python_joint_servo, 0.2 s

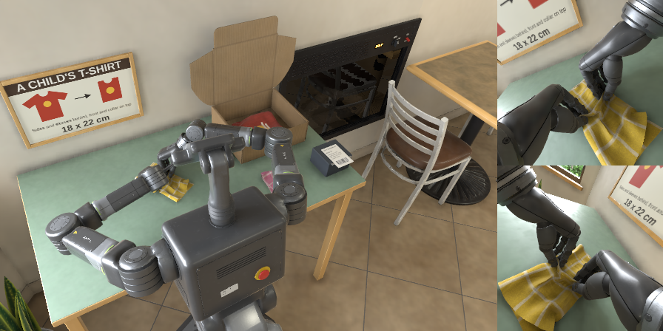R joints 87 32 -83 83 99 -51 -7, 557 -28 18, -17 18 -97, 56 83 5, 0, tips 15 36 126, 20 51 126, 4 50 125, -12 47 121, -28 49 109. L joints 79 28 -80 113 33 -88 97, 519 28 17, 11 -23 -97, -98 -21 -6, 0, tips 17 -39 125, 24 -52 126, 4 -55 125, -13 -47 121, -28 -49 109. Torso joints 190. Base. Camera -499 288 1157, 59 -39 -71, -51 -86 4
right.servo_j([1.519, 0.555, -1.454, 1.453, 1.721, -0.886, -0.129])
right.gripper.move(0.000)
right.move_thumb(0.015, 0.036, 0.126)
right.move_index(0.020, 0.051, 0.126)
right.move_middle(0.004, 0.050, 0.125)
right.move_ring(-0.012, 0.047, 0.121)
right.move_little(-0.028, 0.049, 0.109)
left.servo_j([1.371, 0.489, -1.388, 1.979, 0.567, -1.529, 1.696])
left.gripper.move(0.000)
left.move_thumb(0.017, -0.039, 0.125)
left.move_index(0.024, -0.052, 0.126)
left.move_middle(0.004, -0.055, 0.125)
left.move_ring(-0.013, -0.047, 0.121)
left.move_little(-0.028, -0.049, 0.109)
torso.move(0.190)
base.move(0.000, 0.000, 0.000)

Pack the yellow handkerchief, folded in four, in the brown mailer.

right.servo_j([1.530, 0.558, -1.449, 1.457, 1.725, -0.903, -0.120])
right.move_thumb(0.018, 0.059, 0.117)
right.move_index(0.020, 0.039, 0.121)
right.move_middle(0.004, 0.044, 0.123)
right.move_ring(-0.012, 0.047, 0.122)
right.move_little(-0.027, 0.050, 0.109)
left.servo_j([1.380, 0.489, -1.375, 1.988, 0.586, -1.546, 1.694])
left.move_thumb(0.017, -0.060, 0.117)
left.move_index(0.020, -0.039, 0.121)
left.move_middle(0.004, -0.050, 0.123)
